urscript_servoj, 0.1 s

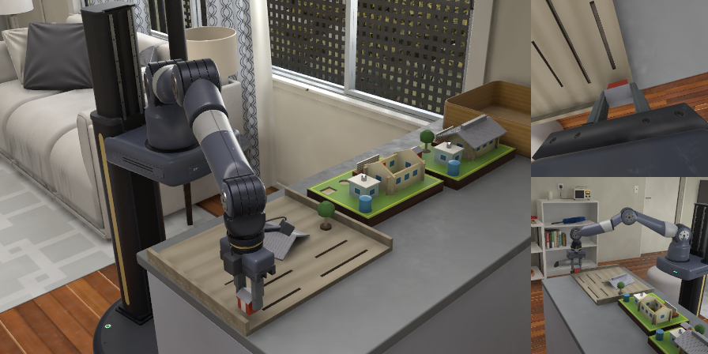R joints 31 78 27 0 75 -111, 635 -341 60, 0 0 -100, 99 -16 0, 39. Torso joints 544. Base. Camera 1328 -1075 822, -59 68 -44, 76 64 -3
servoj([0.5355, 1.3692, 0.4682, 0.0008, 1.3021, -1.9429])
rq_move(165)
set_torso([0.544])
set_base([0.000, 0.000, 0.0000])

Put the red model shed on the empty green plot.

servoj([0.5214, 1.2652, 0.5499, 0.0006, 1.3241, -1.8442])
rq_move(189)
set_base([0.000, 0.000, -0.0001])
